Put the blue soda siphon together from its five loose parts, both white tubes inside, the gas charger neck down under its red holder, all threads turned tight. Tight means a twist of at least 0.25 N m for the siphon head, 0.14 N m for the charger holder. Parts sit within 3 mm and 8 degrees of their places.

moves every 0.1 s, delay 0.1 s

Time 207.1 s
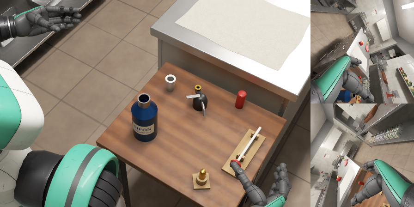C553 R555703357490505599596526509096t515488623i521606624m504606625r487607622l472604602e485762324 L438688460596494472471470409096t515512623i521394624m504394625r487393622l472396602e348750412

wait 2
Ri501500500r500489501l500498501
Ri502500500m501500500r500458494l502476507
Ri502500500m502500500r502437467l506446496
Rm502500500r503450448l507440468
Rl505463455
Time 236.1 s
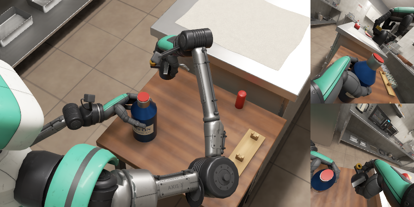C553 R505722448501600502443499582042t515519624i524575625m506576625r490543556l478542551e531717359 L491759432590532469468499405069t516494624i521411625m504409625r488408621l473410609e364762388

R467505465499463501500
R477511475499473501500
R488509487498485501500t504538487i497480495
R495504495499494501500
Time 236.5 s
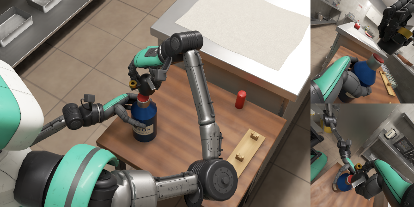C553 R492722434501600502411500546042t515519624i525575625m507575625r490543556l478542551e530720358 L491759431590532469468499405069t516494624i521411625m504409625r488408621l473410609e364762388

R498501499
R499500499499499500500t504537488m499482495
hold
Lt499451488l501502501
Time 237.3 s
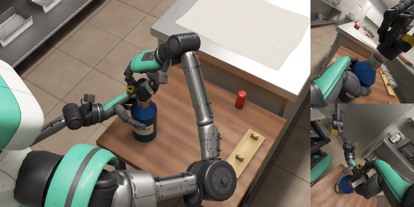C553 R490724432500600501407500537042t515518624i524575625m506575625r490543556l478542551e530720358 L491759432590532469468499405069t516494624i521411625m504409625r488408621l473411609e364762388

R499507501t504537487i497480495m500482494
R499510501
R499512501
R499513501499500500500
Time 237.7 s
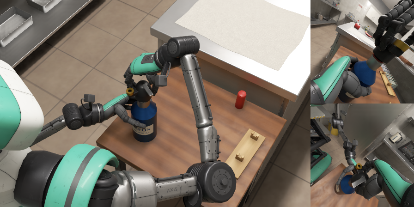C553 R489727432500600501407500537042t515518624i524575625m506575625r490543556l478542551e530721357 L491759432590532469468499405069t516494624i521411625m504409625r488408621l473411609e364762388

R500513500
R500511500
R500508500500501500500
R500504500500504500500
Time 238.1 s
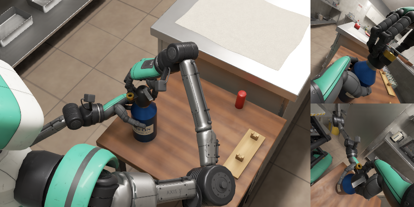C553 R489732432500600500407500537042t515518624i524575625m507575625r490543556l478542551e529723356 L491759432590532469468499405069t516494624i521411625m504409625r488408621l473411609e364762388

R500503500500509500500
R501503501500517500500t505539487i497479495
R501503501500526500500
R501503501500538499500
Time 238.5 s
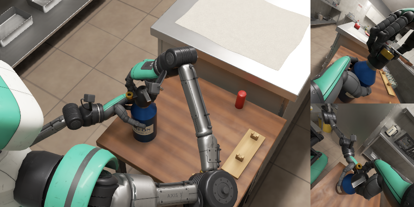C553 R489733432500600500415500553042t516518624i524575625m507575625r490543556l478542551e530723352 L490759431589532469468499405069t516494624i521411625m504409625r488408621l473411609e364762388

R501504500500548499500
R500503500500552500500
R500503501500553500500
R500503501500553500500
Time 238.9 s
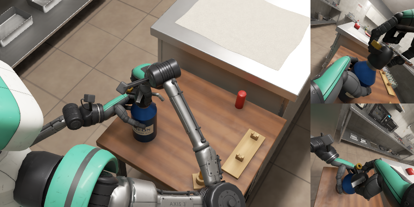C553 R489733432500600500468500595042t516518624i524575625m507575625r490543556l478542551e533721343 L490759431589532469468500405069t516494624i521411625m504409625r488408621l473411609e364762388

R500503501500551500500 Lt499451488l499501500
R500503501500540500500
R500503501500527500500
R500503501500513499500
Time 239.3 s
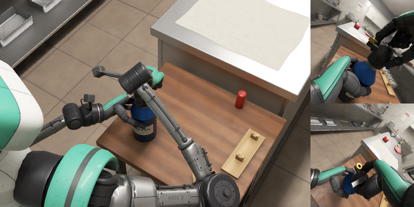C553 R489733432500600500526500597042t516518624i524575625m507575625r490543556l478542551e531723349 L490759431589532469468499405069t516494624i521411625m504409625r488408621l473410609e364762388

R500503501499505499500
R500503501499501500500
Rt503539487
Rt502530492i498484497m500487497
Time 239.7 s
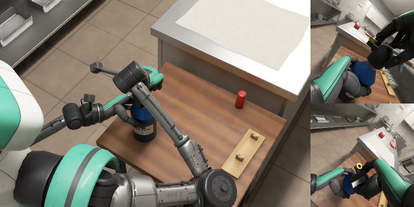C553 R489733432500600500537500593042t516518624i523575625m507575625r490543556l478542551e530724352 L490759432589533469468499405069t515494624i521411625m504409625r488408621l473411609e364762388

Rt501511498i499495499m500495499
Rt500499500i500501500m500501500
Ri500501500m500501500
Rt501499500i500502500m500502500
Rt501499500i500503500m500502500
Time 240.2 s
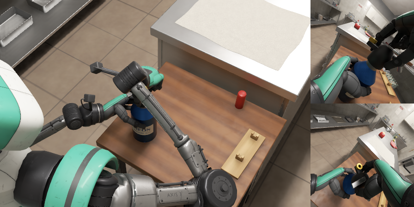C553 R489733432500600500537500593046t515515624i524576625m506577625r490543556l478542551e530724352 L490759431589533469468500405069t515494624i521411625m504409625r488408621l473411609e364762388

Rt500495500i500506500m500506500r500499501l500499501
Rt500489500i500510500m500510500r500499502l500498504
Rt500487500i500514500m500514500r500498506l500499503
Rt500488500i500513500m500513500r500499504l501499505
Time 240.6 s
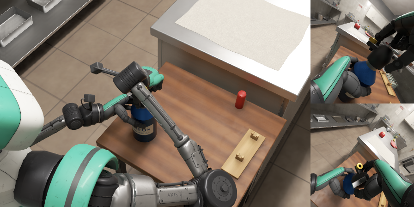C553 R489734432500600500537500593062t515508624i524585626m507585625r490542558l478540554e530724352 L491759432589533469468499405069t515494624i521411625m504409625r488408621l473411609e364762388

Rt500494500i500507500m500507500r500497504l501499504
Rr500498503l501499504
Rr500499503l500500502
R500499500l500500502
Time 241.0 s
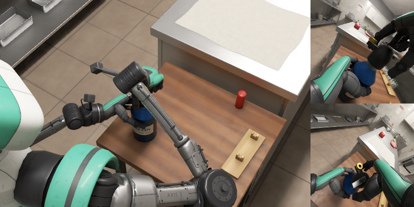C553 R489734432500600500537500593080t515499624i524595626m507595625r491539563l479539558e530724352 L491759432589533469468499405069t515494624i521411625m504409625r488408621l473411609e364762388

R500497500l500500501
R500491501r500501501
R500485501
R501475501501498500500r500501501e503489509
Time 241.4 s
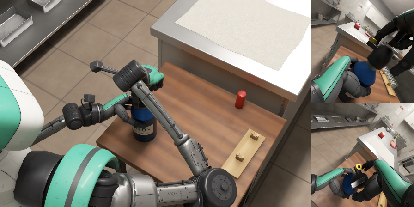C553 R489731432500600500537500593080t515499624i524595626m507595625r491540565l479539560e530724353 L491759431589533469468499405069t515494624i521411625m504409625r488408621l473411609e364762388

R501468501504495499500e508480505
R505463503511487497500e512478489
R509464507518479496500e513486470
R516476513522475497500e510496453
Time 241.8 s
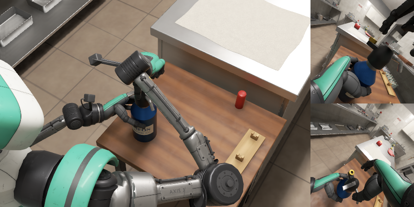C553 R490717434503599511525489596080t515499624i524595626m507595625r491540566l479539560e533717353 L490759432589533469468499405069t515494624i521411625m504409625r488408621l473411609e365763388

R521491517522474499500e507500444
R518505515519479500500
R511514509514485501500
R505513504508492501500
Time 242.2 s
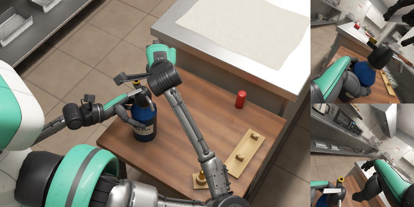C553 R497714440496592538492462592080t515499624i524595626m507595625r491540566l479539560e536716333 L491759431589533469468499405069t515494624i521411625m504409625r488408621l473411609e365763388

R502506501504497501500
R501502501
hold
hold
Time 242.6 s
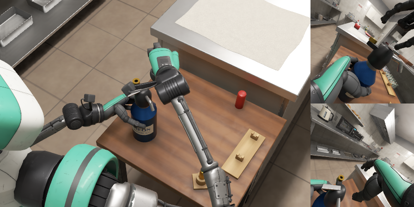C553 R498717441494590543488457589080t515499624i524595626m507595625r491540566l479539560e535716327 L490759432589533469468499405069t515494624i521411625m504409625r488408621l473411609e365763388

hold
R499508498500499500500
R498515495501499499500
R498519493
R497518491
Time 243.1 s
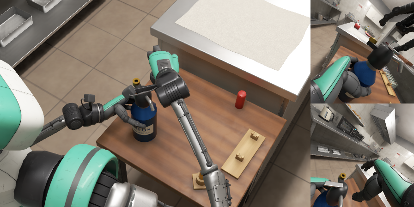C553 R497720440494590543487456589080t515499624i524595626m507595625r491540566l479539560e535717324 L491759432589533469468499405069t515494624i521411625m504409625r488408621l473410609e365763388

R490512486500497500500
R481506480500495500500
R473502483500494500500
R469501492500494500500
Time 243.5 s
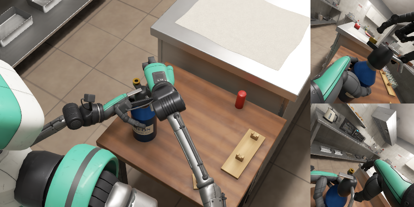C553 R493725434492590544484456588079t515500624i524595626m507595625r491540566l479539560e532720318 L491759432589533469468499405069t515494624i521412625m504409625r488408621l473410609e365763388

R468499504500494500500
R470500513499494500500t501499500
R477500521499494500500
R484500527500494501500
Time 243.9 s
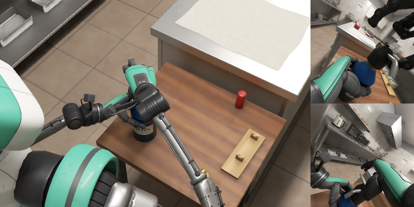C553 R480726435489590542476456587081t514499624i524595626m507595625r491540566l479539560e534719324 L490759432589533469468499405069t515494624i521411625m504409625r488408621l473410609e364763388

R495500530501493501500
R505500529501493500500t502502500
R516500524500494500500
R523500517500495500500t500503501
